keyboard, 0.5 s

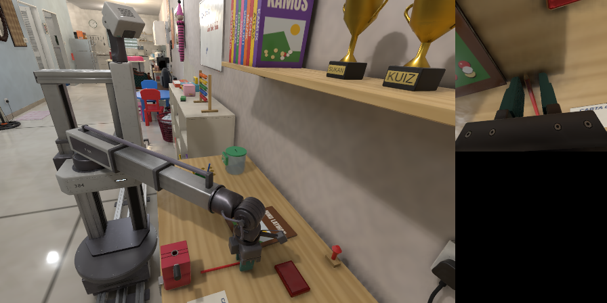R 73 561 419, 0 100 0, 25 0 -97, 26. Base. Camera 576, 2 43 90, 100 -4 0

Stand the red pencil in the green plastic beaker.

> r1 x26
